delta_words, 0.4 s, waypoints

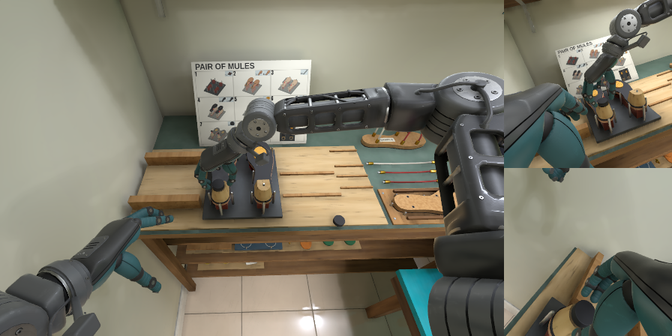R -90 500 365, -2 100 -1, -100 -3 -8, 43, tips 15 18 124, 24 76 126, 7 76 125, -10 40 66. L -165 415 152, 37 91 18, 2 18 -98, 96, tips 15 12 123, 21 -106 124, 4 -106 125, -13 -107 122. Head -46 50. Camera 1522, 0 77 64, 100 0 0

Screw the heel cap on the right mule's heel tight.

R away 1 ccw 38 open 1t500499500i500501500m500500500r500500500 L right 0 E501500
